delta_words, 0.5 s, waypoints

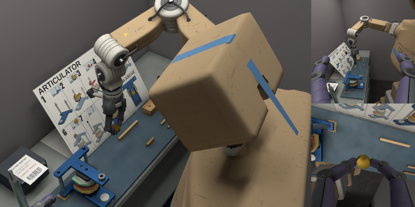R -122 917 866, 1 100 -1, 39 0 92, 19, tips 0 -18 145, 0 18 146. L -243 561 395, 44 7 90, 90 2 -44, 126, tips 0 75 146, 0 -74 147. Base. Camera 1065, 0 68 73, 100 -1 0

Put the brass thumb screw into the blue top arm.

R left 48 up 28 near 100 ccw 41 close 15t500525488i500463478 L near 1
